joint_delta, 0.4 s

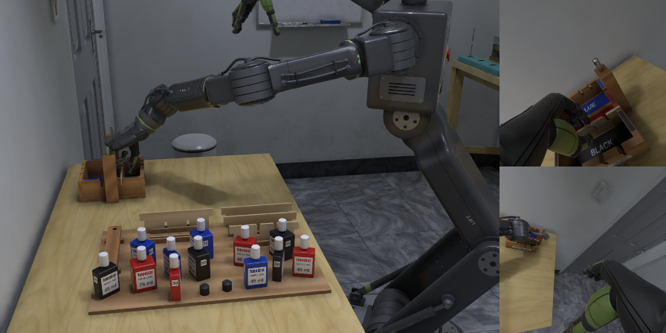R joints 116 10 -80 100 -99 100 -91, 424 52 386, 0 0 -100, 100 0 0, 96, tips 15 -12 123, 21 106 124, 4 106 125, -13 107 122, -28 104 102. L joints 78 36 -97 57 48 -53 75, 685 351 55, 9 2 -100, -84 -54 -8, 15, tips 15 -32 125, 24 -61 125, 7 -62 125, -10 -41 61, -22 -40 57. Torso joints 428. Base. Camera -116 1509 611, 33 -87 -37, -93 -36 0

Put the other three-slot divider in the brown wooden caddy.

Rt500500500 L567536535568531414454499t500499500i500499499m500500499r500501504l501500502 B500500500
